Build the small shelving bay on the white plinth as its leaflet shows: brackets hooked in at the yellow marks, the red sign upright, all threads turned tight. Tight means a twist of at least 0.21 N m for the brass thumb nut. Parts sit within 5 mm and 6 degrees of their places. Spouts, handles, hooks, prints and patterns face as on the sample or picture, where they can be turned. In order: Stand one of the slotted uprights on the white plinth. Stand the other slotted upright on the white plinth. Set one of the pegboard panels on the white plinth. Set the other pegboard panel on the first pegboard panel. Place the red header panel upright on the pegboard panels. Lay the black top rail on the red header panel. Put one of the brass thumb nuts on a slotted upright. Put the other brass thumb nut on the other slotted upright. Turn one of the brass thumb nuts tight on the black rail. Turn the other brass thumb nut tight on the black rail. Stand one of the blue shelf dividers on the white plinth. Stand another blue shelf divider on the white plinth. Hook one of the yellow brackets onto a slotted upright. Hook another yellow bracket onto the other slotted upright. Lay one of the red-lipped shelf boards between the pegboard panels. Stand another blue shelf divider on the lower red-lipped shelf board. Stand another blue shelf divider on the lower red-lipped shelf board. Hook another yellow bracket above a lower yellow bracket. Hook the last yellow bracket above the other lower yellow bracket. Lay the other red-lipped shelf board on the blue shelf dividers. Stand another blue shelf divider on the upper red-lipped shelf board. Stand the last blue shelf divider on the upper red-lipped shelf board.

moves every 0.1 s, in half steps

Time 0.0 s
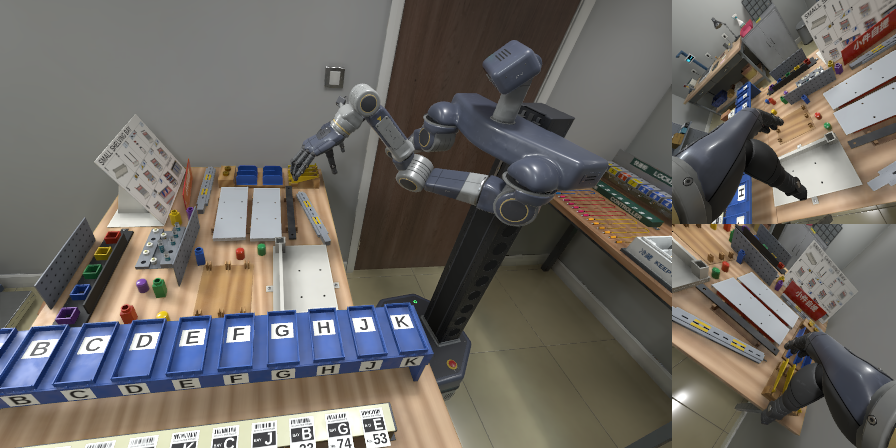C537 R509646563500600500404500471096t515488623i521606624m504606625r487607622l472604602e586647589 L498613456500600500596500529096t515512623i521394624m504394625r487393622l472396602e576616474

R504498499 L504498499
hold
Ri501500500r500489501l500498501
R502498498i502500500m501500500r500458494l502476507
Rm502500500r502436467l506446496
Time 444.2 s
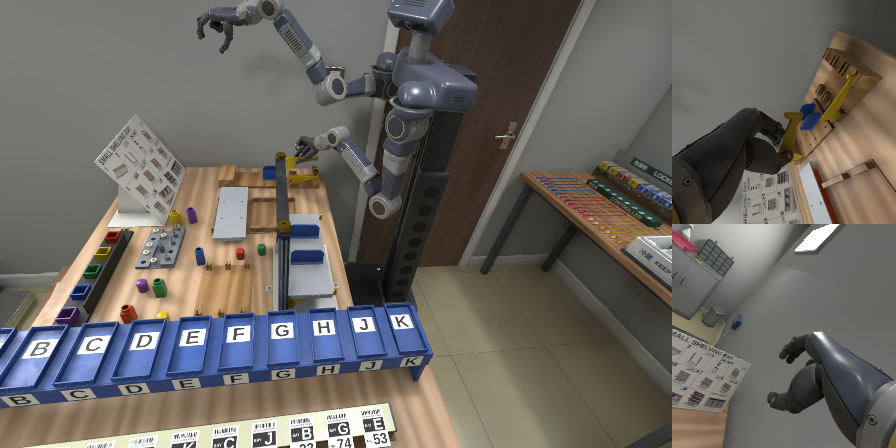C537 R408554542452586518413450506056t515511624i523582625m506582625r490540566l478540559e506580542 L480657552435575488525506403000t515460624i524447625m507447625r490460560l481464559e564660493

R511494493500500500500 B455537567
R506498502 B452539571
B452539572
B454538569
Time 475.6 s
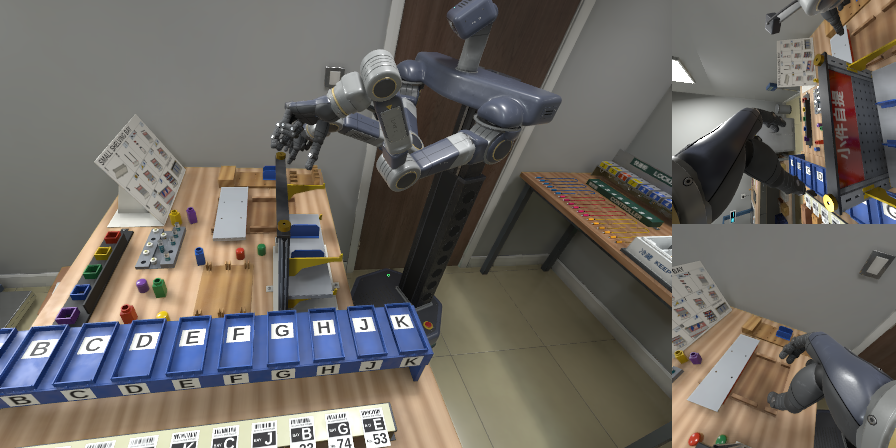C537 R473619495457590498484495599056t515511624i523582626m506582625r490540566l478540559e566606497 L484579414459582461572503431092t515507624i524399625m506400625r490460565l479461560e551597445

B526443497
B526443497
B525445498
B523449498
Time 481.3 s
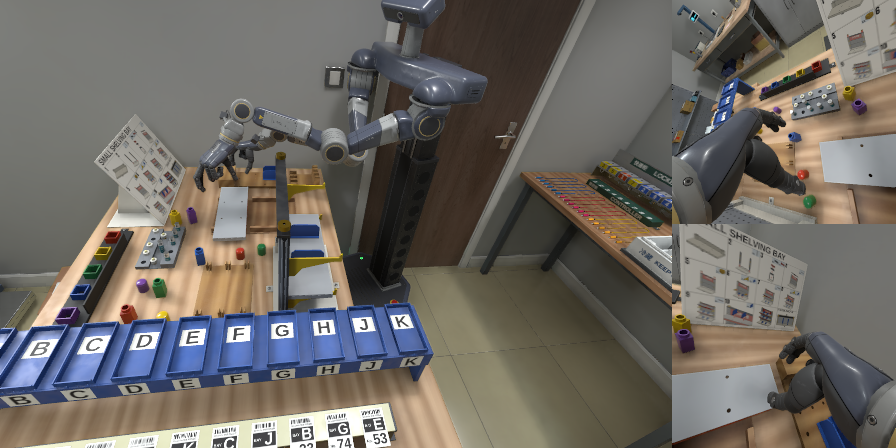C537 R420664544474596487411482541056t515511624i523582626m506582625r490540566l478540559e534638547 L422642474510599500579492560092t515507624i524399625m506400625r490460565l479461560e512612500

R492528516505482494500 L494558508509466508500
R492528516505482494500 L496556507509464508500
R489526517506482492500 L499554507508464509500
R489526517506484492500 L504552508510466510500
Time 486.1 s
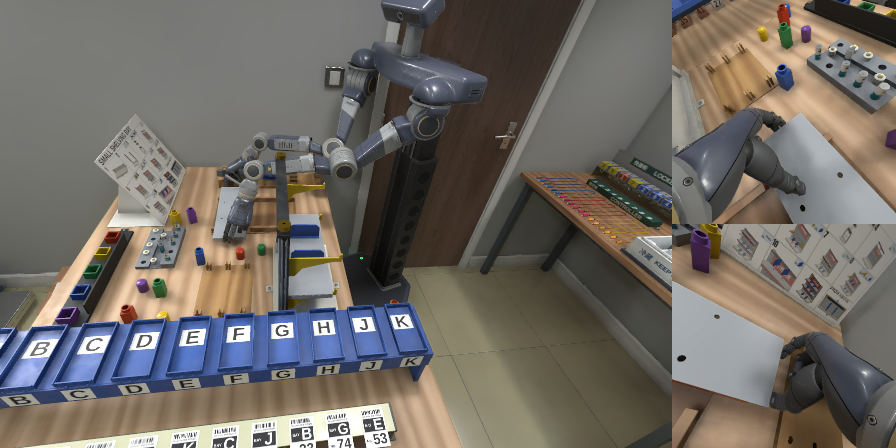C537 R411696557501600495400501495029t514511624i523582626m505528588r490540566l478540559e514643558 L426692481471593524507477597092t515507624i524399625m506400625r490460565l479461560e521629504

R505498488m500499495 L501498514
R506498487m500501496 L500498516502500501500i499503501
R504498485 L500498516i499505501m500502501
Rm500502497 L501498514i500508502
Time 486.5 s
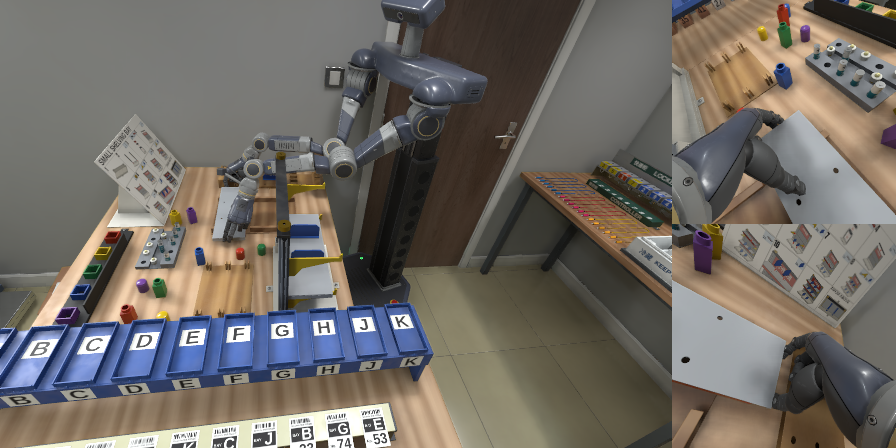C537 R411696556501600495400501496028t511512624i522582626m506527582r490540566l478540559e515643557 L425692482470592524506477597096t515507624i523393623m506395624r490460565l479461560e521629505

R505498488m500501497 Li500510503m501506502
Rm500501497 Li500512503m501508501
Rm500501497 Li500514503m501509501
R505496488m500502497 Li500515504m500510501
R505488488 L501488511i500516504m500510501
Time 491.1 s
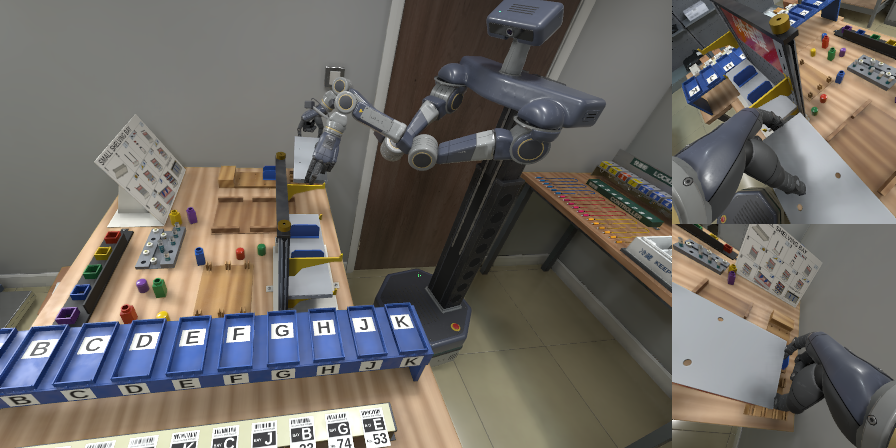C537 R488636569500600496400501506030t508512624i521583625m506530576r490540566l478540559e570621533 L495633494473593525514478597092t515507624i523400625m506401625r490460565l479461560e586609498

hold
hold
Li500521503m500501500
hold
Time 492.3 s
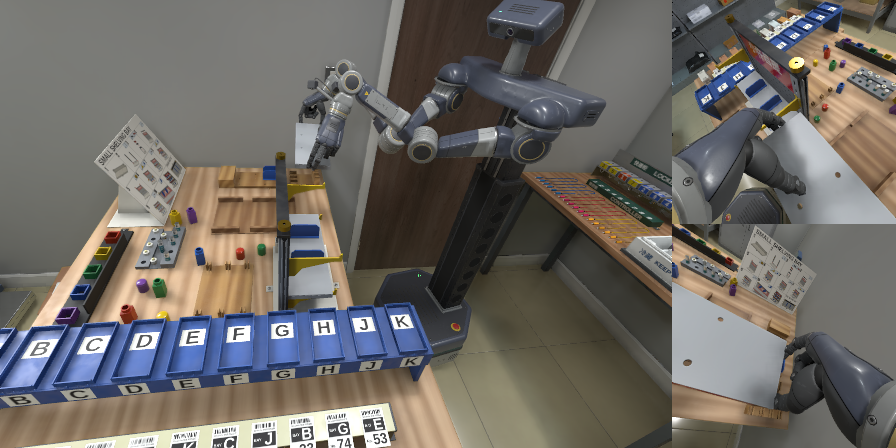C537 R489619562500600496400500506030t508512624i521583625m506530576r490540566l478540559e566613531 L497615487472592526513477597092t515507624i524399625m506400626r490460565l479461560e584602497

R512452391 L519456419502502501500
R515462386498494499500 L517466416502502501500
R515472386 L517476416m500501500
R513480384497496501500 L517480416502502501500
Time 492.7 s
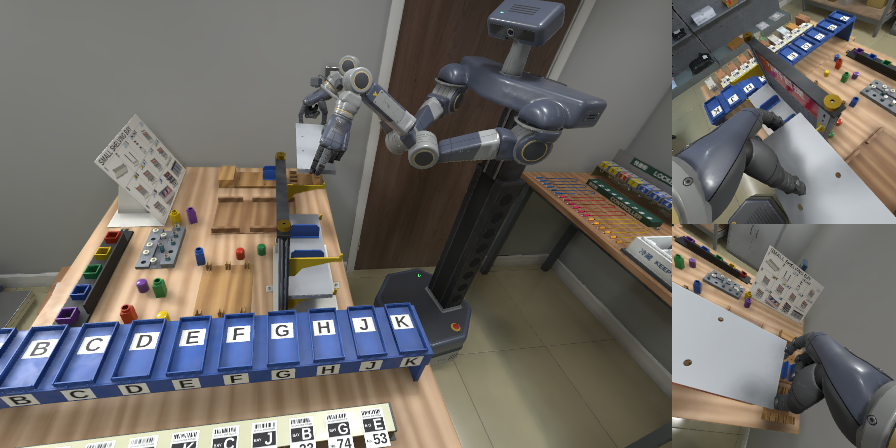C537 R491612541500600496400500504030t508512624i521583625m506530576r490540566l478540559e572609523 L500609466471592525512477597092t515507624i523400625m506400626r490460565l479461560e582602488

R514486383497494501500m500502497e536490466 L518486414
R517490382e535488468 L519492412503502499500
R517494382m500502497e532490473 L519496412m501501499
R517496382m500502497e529492478 L516498413502502501500
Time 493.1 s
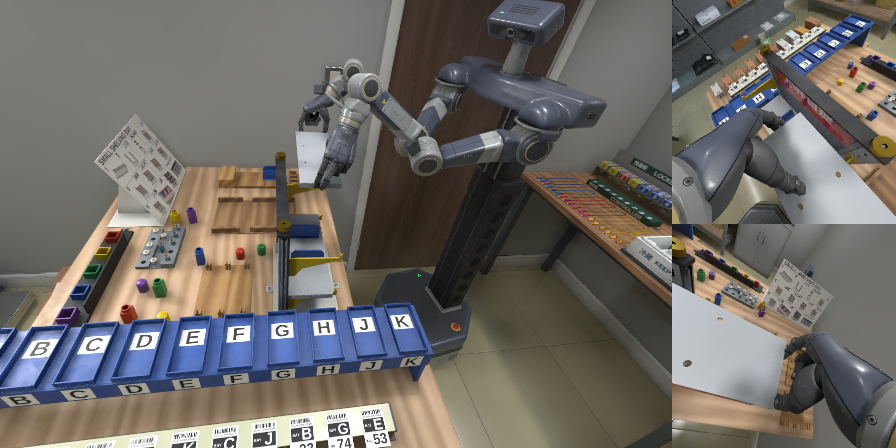C537 R493611519500600496400500503031t508512624i521583625m506533573r490540566l478540559e579607517 L504607444471592525510477597092t515507624i524400625m507400625r490460565l479461560e581603477

R519500383498494499500m500502497e528490480 L516502413i500523502
R520504384m500502497 L518506414
R520506384 L520510415500502500500m500500501
R522510386497496501500 L519512417
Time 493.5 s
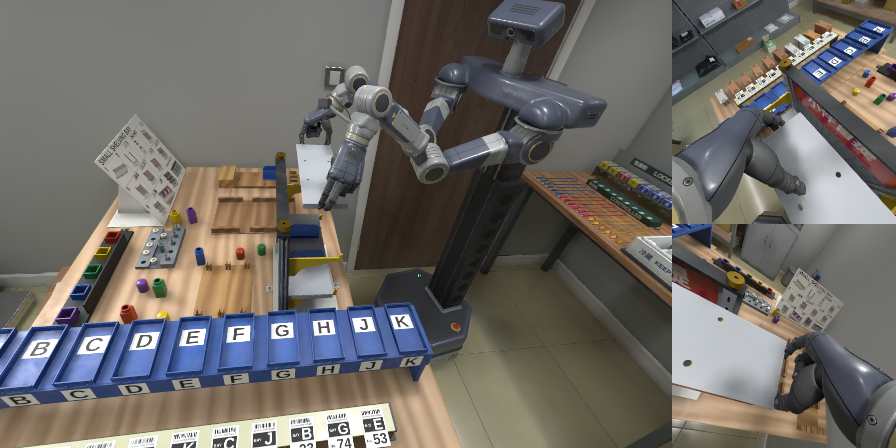C537 R496613496501600496400501501032t508512624i521583625m506535569r490540566l478540559e584606513 L508609422470593524509478597092t515507624i524399625m507400625r490460565l479461560e582603466

R523514388 L520516418
R524516389497496501500 L522518419503502499500m499501500
R521518399497494501500 L518522428
R518520414 L511522443502502501500
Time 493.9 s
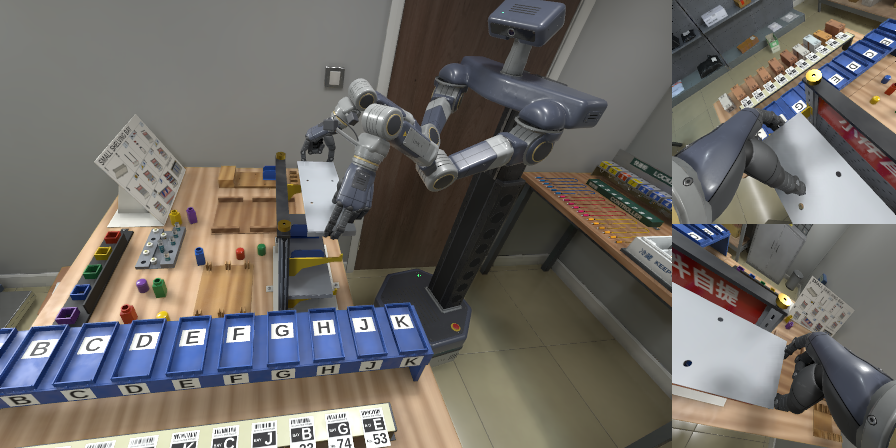C537 R499617476501600496400501499032t508512624i521583625m506535569r490540566l478540559e587604511 L512613402471593524507477597092t515507624i524399625m506400625r490460565l479461560e584602455

R504520438 L496522466i500523503
R492518461 L483520489
R482516476 L473518504
R478514483 L469518511i499524503
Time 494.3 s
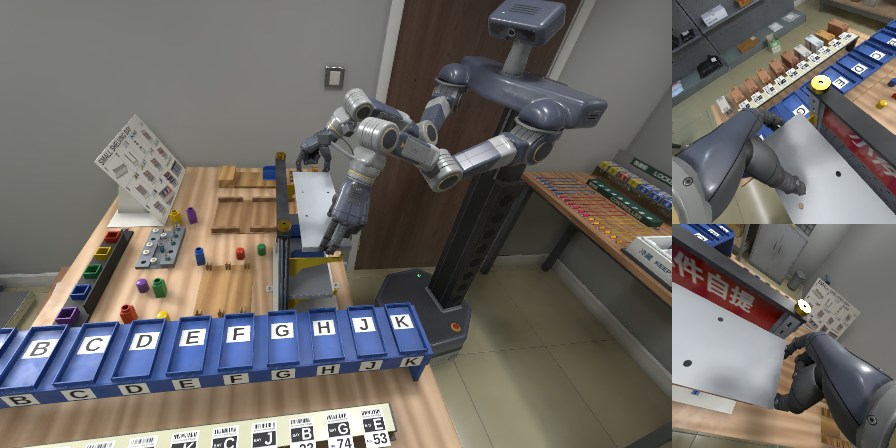C537 R495622470501600496400501499032t508512624i521583625m506535569r490540566l478540559e584601512 L509618396470593523507478597093t515507624i524399625m506400625r490460565l479461560e585600451

R478512486 L470518514
R484512487 L472516513
R494506487 L483508515
Li499525502
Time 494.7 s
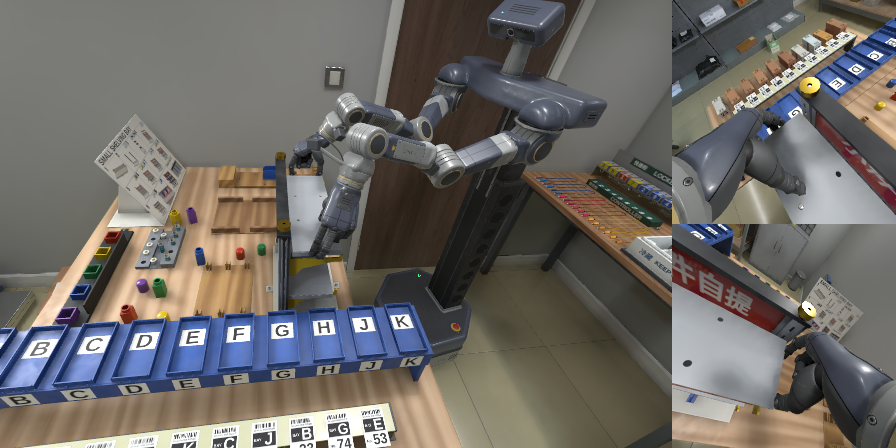C537 R491625469501600495400501499032t508512624i521583625m506535569r490540566l478540559e580599514 L504620395470593523507478597092t515507624i524399625m506400625r490460565l479461560e585595449

R508494491
hold
Li500524502
Lm500499500
L497502519
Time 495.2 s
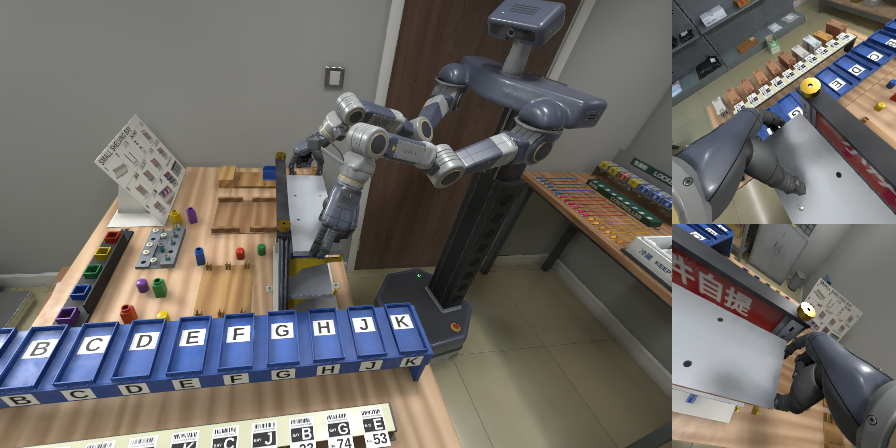C537 R491625469501600495400500499032t508512624i521583625m506535569r490540566l478540559e580599514 L505620395470593523507478597092t515507624i524400625m506400625r490460565l479461560e585595449

R508500491498498499500 L495506516503506499500i500523502
R508506491499500497500 L492510512504506498500
R507508490 L492512512
R505508492 L494512513
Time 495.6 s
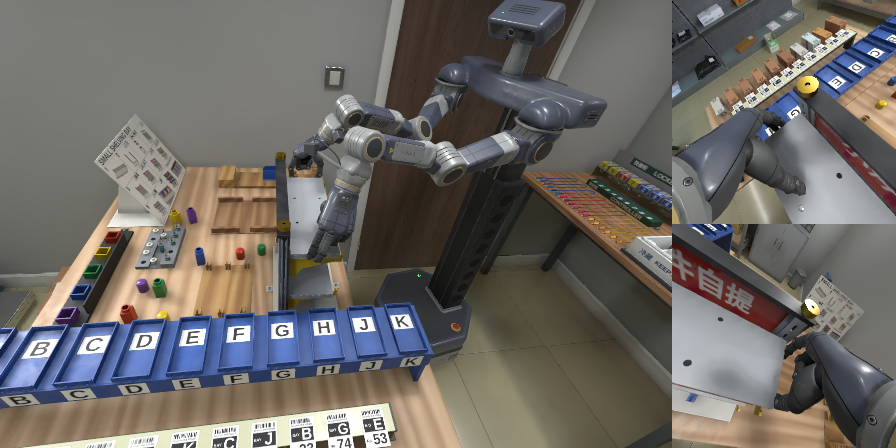C537 R491627469502600496400502500032t508512624i521583625m506535569r490540566l478540559e579599514 L503623394472593524508477597092t515507624i524401626m506399625r490460565l479461560e585593448

R507510493 L497514515
R507510493 L499512516i499521502
R507510493 L499514516
R507510493 L499514516
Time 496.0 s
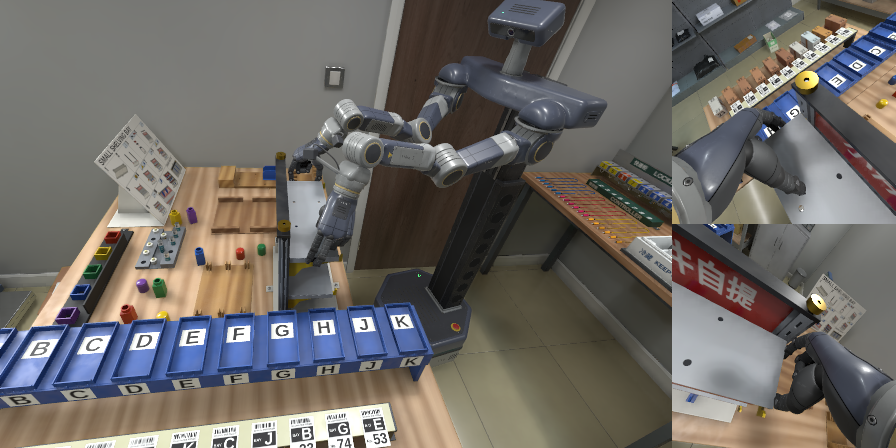C537 R491630469502600496400502500032t508512624i521583626m506535569r490540566l478540559e579601515 L503625394472593524508477597091t515507624i524401626m506399625r490460565l479461560e586594448

R504508493 L496512517503504499500i500520502
R502504494 L495506516
L496502517
Li500519502
hold
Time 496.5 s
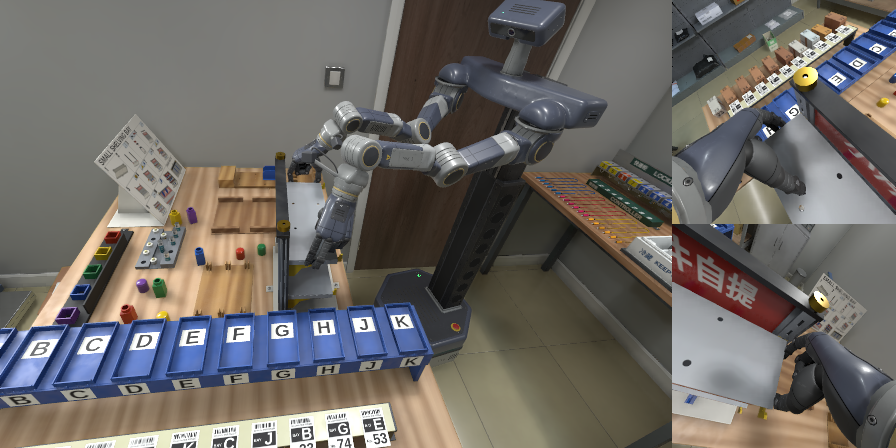C537 R490631469501600496400501500032t509512624i521583625m506535569r490540566l478540559e579601515 L503627394472593524508477597092t515507624i524401626m506399625r490460565l479461560e586593447

hold
L498500513i500518502
R505498496 L501500510
R506500499 L500500507
Re499490497 L500500507i499516502
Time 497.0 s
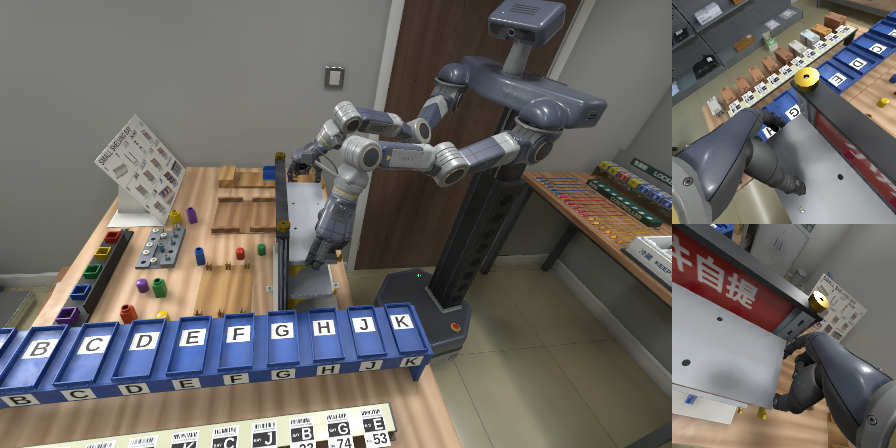C537 R490631469501600495400501499032t510512624i522583625m506535569r490540566l478540559e579601515 L503627393472593524508477597090t515507624i524403626m506399625r490460565l479461560e586592446

R506498502m500502497 L501500506
R505498503 L501500506i500512502
Rm500502497 L502500504i500510502
R502498504m500503498 L502498504i500508501
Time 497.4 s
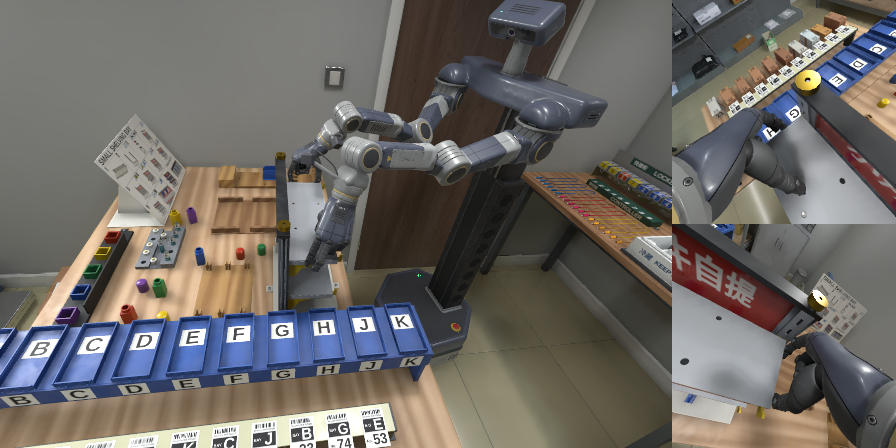C537 R490631470501600495400501499033t511511624i523583626m506537566r490540566l478540559e580601514 L503627392472593525509477597088t515507624i523408627m506399625r490460565l479461560e586591445

R504498505 L503500502i500505501
R503498507m500502498 L504500501i501503500
R503498507 L504498501i501500500
R502498508m500501499 L506498499i501497499
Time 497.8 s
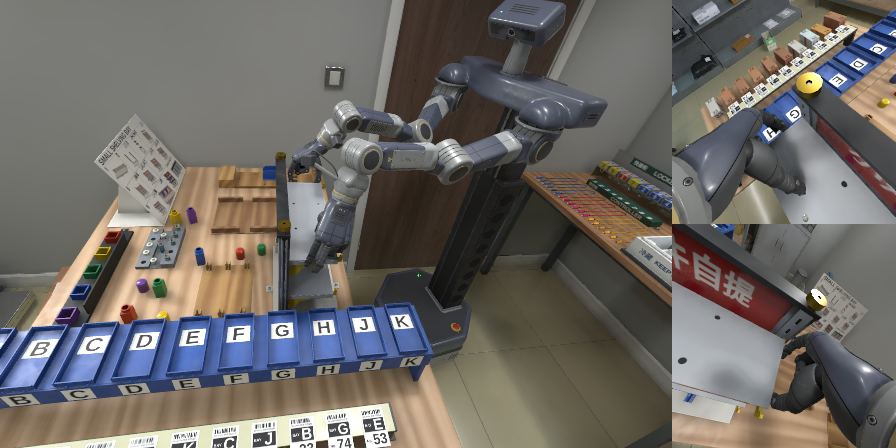C537 R490631470502600495400502499035t513511624i523582626m506540564r490540566l478540559e580602514 L502627391472593525509476597087t515507624i524410628m506399625r490460565l479461560e587589444

Li501495499
Li500493498
Li500493499
Li499495499
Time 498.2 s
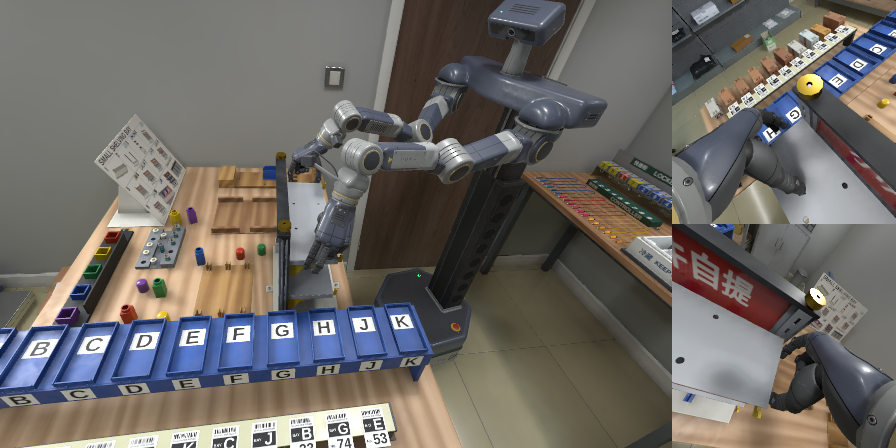C537 R490631471502600495400502499036t514511624i523582626m506540564r490540566l478540559e580602514 L503627390472593526509476597091t515507624i524403626m506399625r490460565l479461560e587589444

R502496504 L505496503
R502488508 L507488500
R503480514 L509478497i500499500
R509470515 L517468497
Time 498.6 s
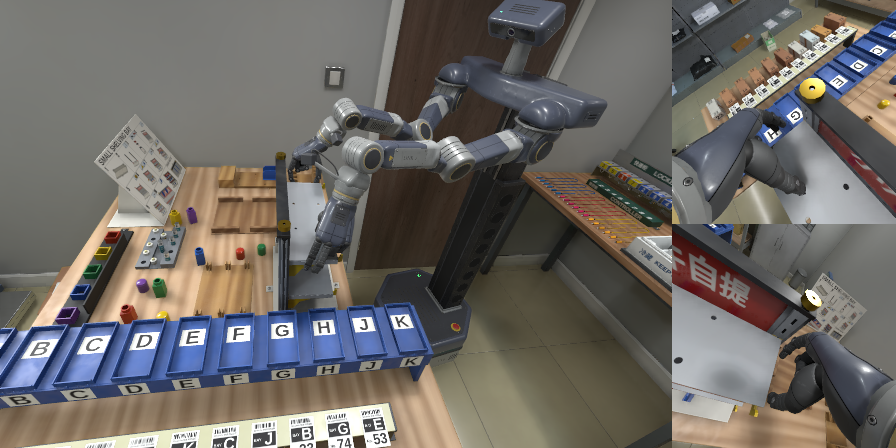C537 R490629472502600495400502499036t515511624i523582626m506540564r490540566l478540559e580602514 L503625389472593526509476597092t515507624i523400626m506399625r490460565l479461560e587587443

R516466515 L523466498
R521470516 L524472499
R518478516 L524476499
R511488512 L516486501
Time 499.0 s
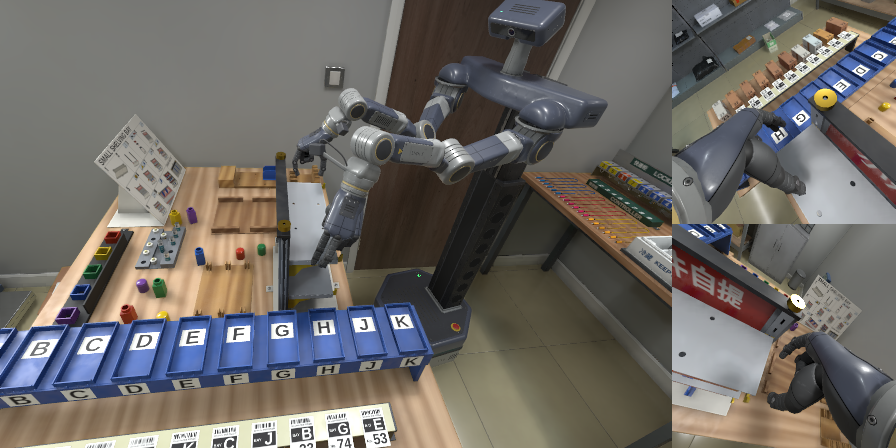C537 R493623474502600495400502499036t515511624i523582626m506540564r490540566l478540559e583602513 L507619388472593525509476597092t515507624i524399626m506399625r490460565l479461560e587590443

hold
hold
hold
hold
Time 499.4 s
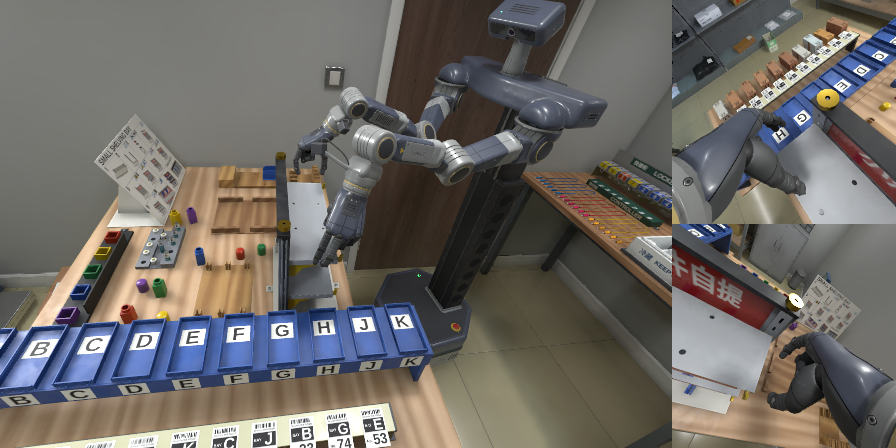C537 R494622475502600495400502499036t515511624i523582626m506540564r490540566l478540559e583602513 L507619388472593526509476597092t515507624i524399626m506399625r490460565l479461560e587590443

hold
R501498506 L506498506
R500498507 L505498508
L503498507
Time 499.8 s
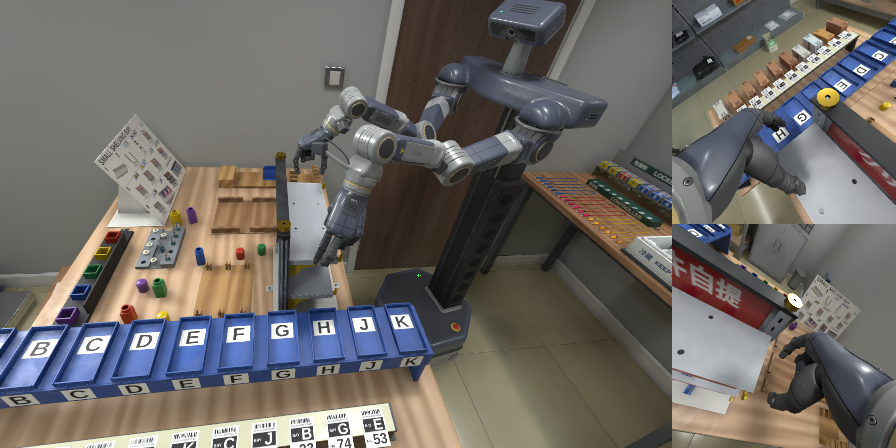C537 R494622475502600495400502499036t515511624i523582626m506540564r490540566l478540559e583602513 L508619388472593526509476597092t515507624i524399626m506399625r490460565l479461560e587590444

hold
hold
R497486515498498503500 L503492514497506501500t500494500i500505500m500506500
R491474528497498508500 L502488525493514503500t500488500i500511500m500512500
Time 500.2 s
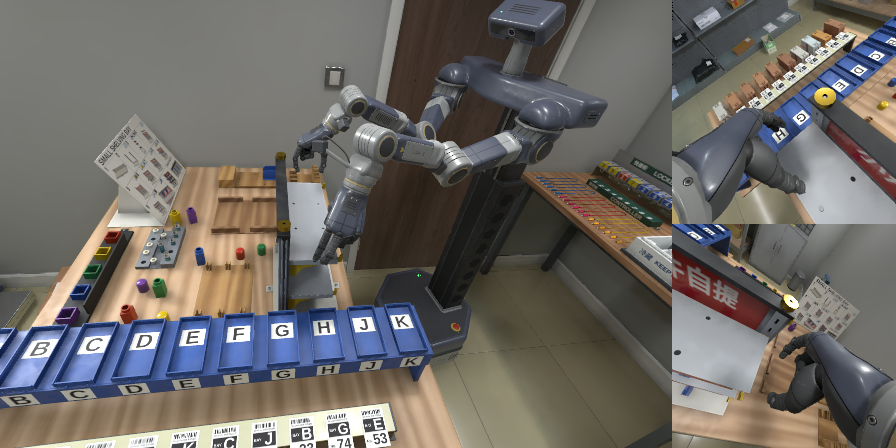C537 R493620477500600494400500498036t515511624i523582626m506540564r490540566l478540559e583602513 L507618389473593525512477597086t515503625i523403626m506402625r490460565l479461560e587591444

R484458542495498511500 L503482543489522502500t500489500i500510500m500512500
R480446549495496516500 L503476554486528503500t500490500i500510500m500512500
R477436550492494519500 L502472563485532505500t500489500i500510500m500512500
R477434542492494519500 L501470565485534505500t500489500i500510500m500512500
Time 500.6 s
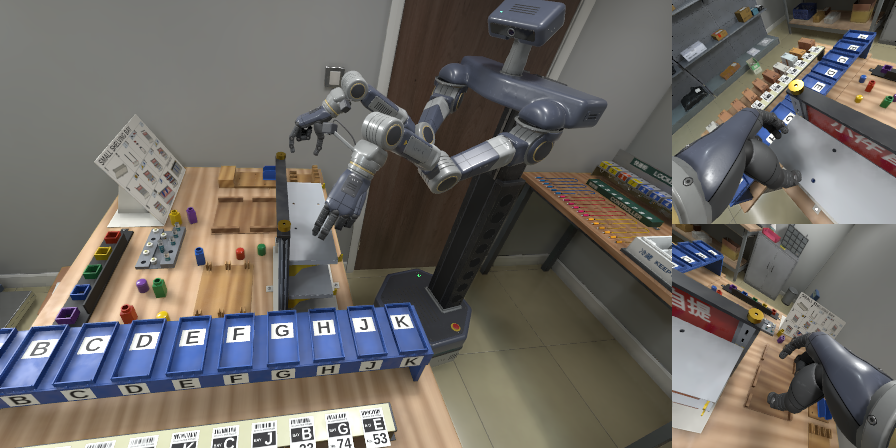C537 R487609486488599490401488495036t515511624i523582626m506540564r490540566l478540559e582604513 L507613401475594521534488593057t515489625i523417626m506418625r490460565l479461560e585602452

R478432534492496519500e490482501 L501468565485534505500t500490500i500510500m500512500
R480430527492496519500 L502466563485534505500t500491500i500511500m500512500
R482430520494496517500 L501466565485534505500t500491500i500512500m500512500
R480430516494496517500 L500464567485532505500t500490500i500512500m500505500
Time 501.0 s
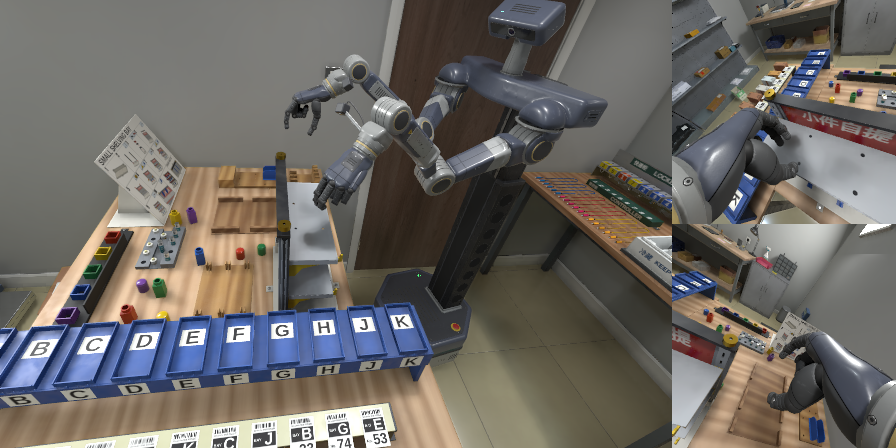C537 R482593491476596484404474493036t515511624i523582626m506540564r490540566l478540559e581600514 L507606414476596516557500582031t515478625i523430626m506433626r490460565l479461560e585608458

R482432512494496517500 L499464564485532505500t500490500i500507500m500505500
R485436509494496517500 L499466559486530503500t500496500i500505500
R488452507496496514500 L498472547489522502500t500499499i500503499m500501499
R492468505496498509500 L499480531493514503500t500495499i500504499m500503499l500499499
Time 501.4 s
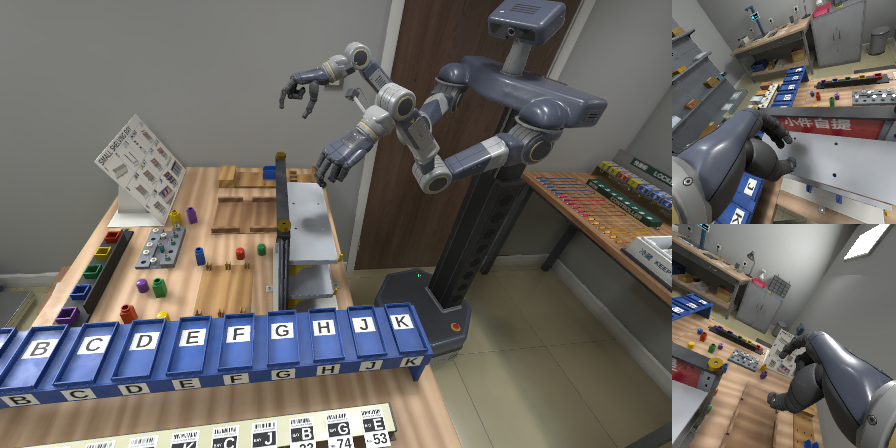C537 R478582492466592480407464491036t515511624i523582626m506540564r490540566l478540559e578596514 L507599425477597511571509570020t515472624i523437625m506436625r490460565l479461559e585609462

R498484503 L501490517497508501500t500498500i500500499m500501500l500499500
R502494501499500502500 Li500499500
Ll500500501
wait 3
R503500502 L502498501
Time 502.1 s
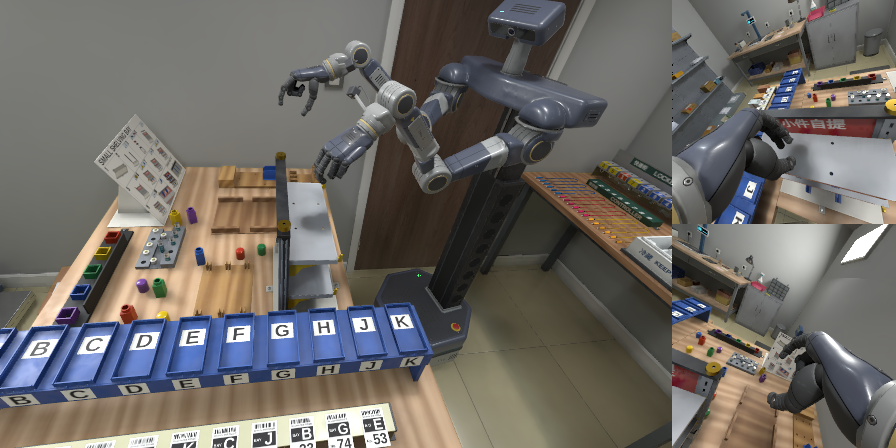C537 R478580492465591479408462492036t515511624i523582626m506540564r490540566l478540559e577595515 L506599426477597511573510568018t515470625i523437625m506437625r490460566l479461560e584609463

hold
hold
L502498501
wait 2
R503494502 L503494502
R503482502e501478498 L503480502e499482502
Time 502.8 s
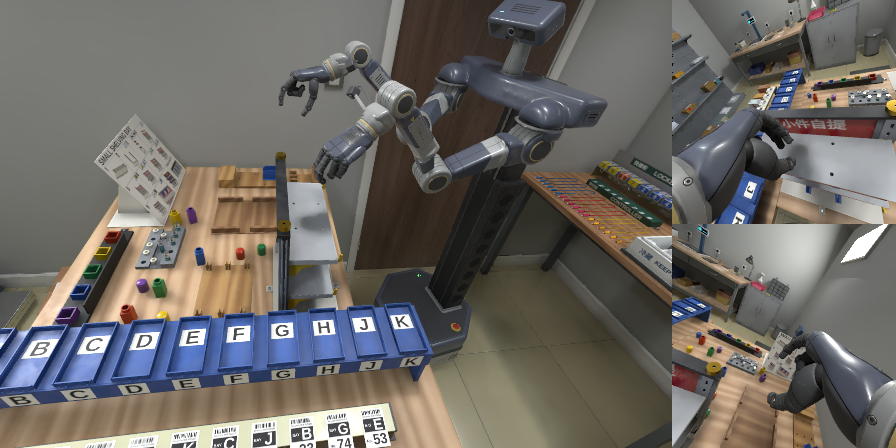C537 R478580492465591479408462492036t515511624i523582626m506540564r490540566l478540559e578595514 L506598426477597511573510568018t515470625i523437625m506437625r490460566l479461560e584609463

R503466502e501462498 L503466502e499466502
R503458502e499458502 L502460504e501460503
R502466504e496466502 L502468504e500466500
R501482503 L502480501e501480498
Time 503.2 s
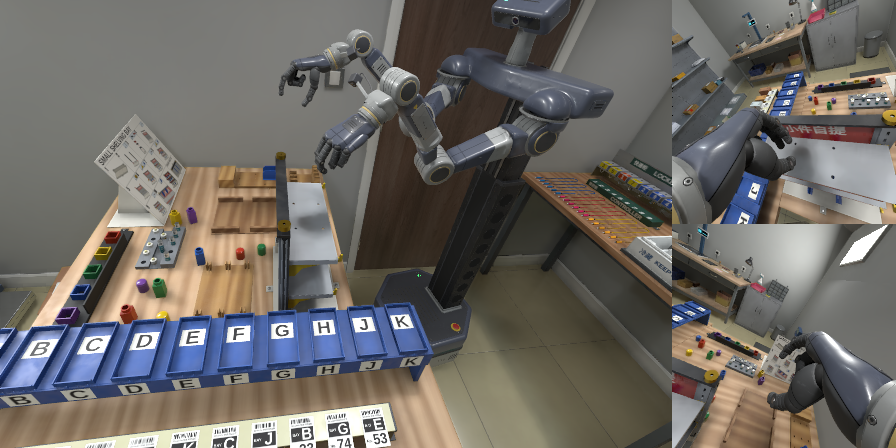C537 R478572492465591479408462492036t515511624i523582626m506540564r490540566l478540559e578587514 L506591426477597511573510568018t515470625i523437625m506437625r490460566l479461560e584601463

L502494501
hold
hold
hold
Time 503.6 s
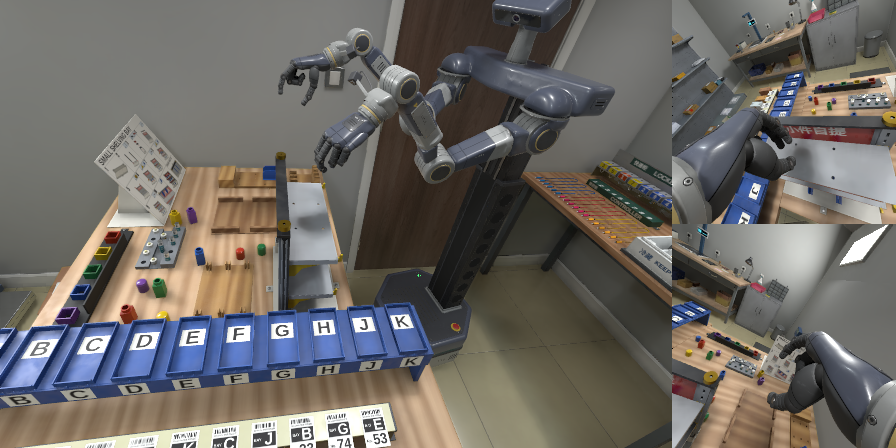C537 R478572492465591479408462492036t515511624i523582626m506540564r490540566l478540559e578587514 L506591426477597511573509568018t515470625i523437625m506437625r490460566l479461560e584600463

hold
B503498499
B509495495
B517490491
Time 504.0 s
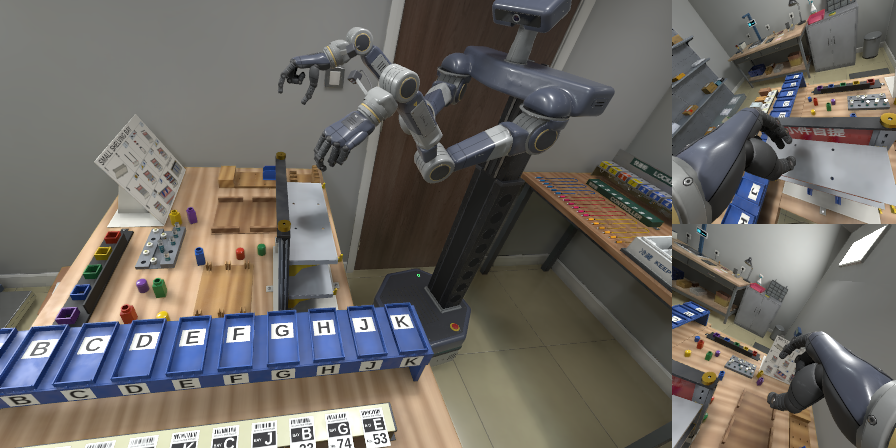C537 R477572493464591479408462492036t515511624i523582626m506540564r490540566l478540559e576587515 L505590427477597511573510568018t515470625i523437625m506437625r490460566l479461560e582600464

L492502505500500500500 B525485488
B532481485
B537477481
B542474478
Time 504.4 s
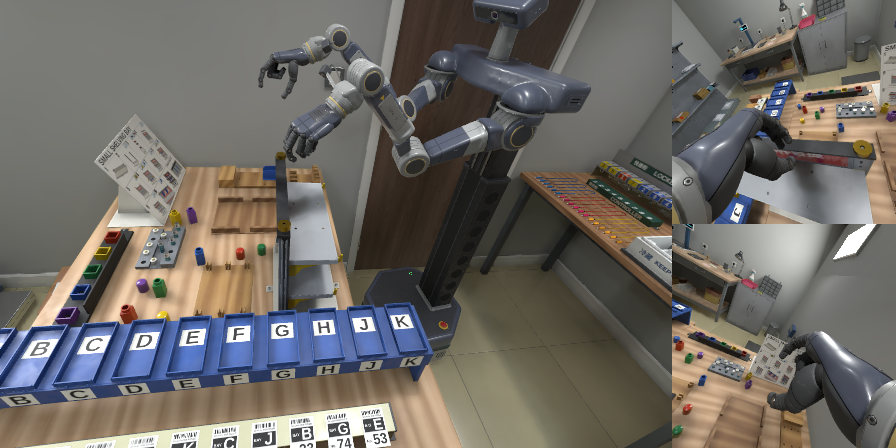C537 R459572505464591481407462496036t515511624i523582626m506540564r490540566l478540559e560586522 L484591437477597513576510564018t515470625i523437625m506437625r490460566l479461560e564600471

B545472477
B547471476
B548470475
B548470476
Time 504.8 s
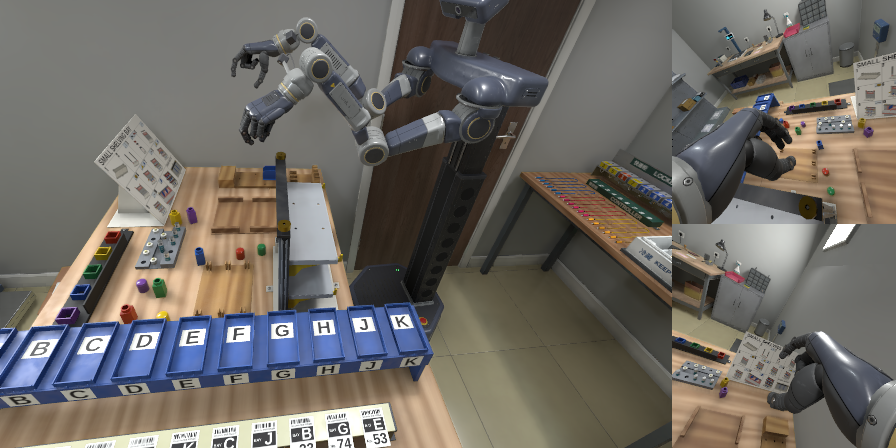C537 R434572525462591484407462503036t515511624i523582626m506540564r490540566l478540559e536587534 L454590456478597514581510558018t515470625i523437625m506437625r490460566l479461560e536600483

B546472477
B543474478
B538476480
B532480483
